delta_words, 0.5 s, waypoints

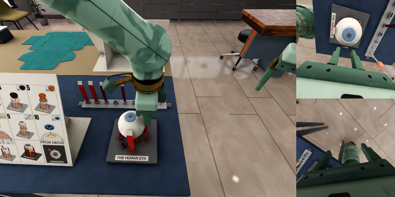R 362 270 265, 1 100 1, 81 0 -59, 93. L -2 335 237, -1 100 0, 4 0 100, 33. Base. Camera 490, 0 74 67, 100 0 0

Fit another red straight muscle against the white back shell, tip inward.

R left 1 up 1 near 1 L left 73 up 48 away 55 cw 29 B500500500
